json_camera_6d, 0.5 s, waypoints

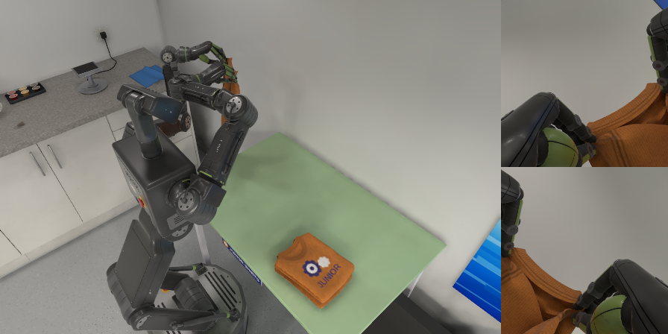R -74 -345 1351, 70 15 70, 49 -81 -33, 0, tips 15 37 124, 21 49 125, 4 48 124, -13 47 122, -27 49 109. L -117 -439 1454, 82 40 41, -57 63 52, 0, tips 16 -40 124, 21 -52 126, 3 -51 124, -13 -47 122, -28 -49 109. Base. Camera 1986, -4 -73 -68
{"right": {"position": [-0.074, -0.345, 1.351], "rotation": [-0.513, -0.573, 0.640, 0.493, -0.806, -0.326], "gripper": 0.000, "thumb": [0.015, 0.037, 0.124], "index": [0.021, 0.049, 0.125], "middle": [0.004, 0.048, 0.124], "ring": [-0.013, 0.047, 0.122], "little": [-0.027, 0.049, 0.109]}, "left": {"position": [-0.117, -0.439, 1.454], "rotation": [0.050, 0.665, -0.745, -0.574, 0.629, 0.523], "gripper": 0.000, "thumb": [0.016, -0.040, 0.124], "index": [0.021, -0.052, 0.126], "middle": [0.003, -0.051, 0.124], "ring": [-0.013, -0.047, 0.122], "little": [-0.028, -0.049, 0.109]}, "base": [0.000, 0.000, 0.000]}

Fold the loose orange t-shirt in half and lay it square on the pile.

{"right": {"position": [-0.076, -0.344, 1.351], "rotation": [-0.507, -0.577, 0.641, 0.497, -0.803, -0.330], "gripper": 0.000, "thumb": [0.021, 0.079, 0.101], "index": [0.018, 0.024, 0.112], "middle": [0.005, 0.038, 0.118], "ring": [-0.013, 0.048, 0.122], "little": [-0.027, 0.049, 0.109]}, "left": {"position": [-0.118, -0.439, 1.455], "rotation": [0.045, 0.662, -0.748, -0.575, 0.629, 0.523], "gripper": 0.000, "thumb": [0.021, -0.080, 0.100], "index": [0.019, -0.026, 0.113], "middle": [0.005, -0.041, 0.119], "ring": [-0.013, -0.047, 0.122], "little": [-0.028, -0.049, 0.109]}, "base": [0.000, 0.000, 0.000]}
